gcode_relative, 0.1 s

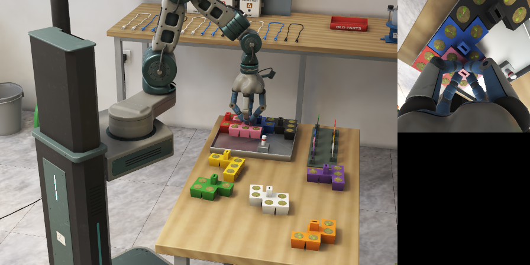R 438 -146 865, -3 -4 -100, -82 -57 5, 16, tips 0 -16 156, 14 0 157, 0 19 157, -15 0 157. Base. Camera -1010 -1463 1740, 61 66 -43, 73 -68 1

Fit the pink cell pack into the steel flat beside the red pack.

G91 G1 X-0.2 Y-0.1 Z-2.6 A0.0 B0.0 C0.0 S1.4
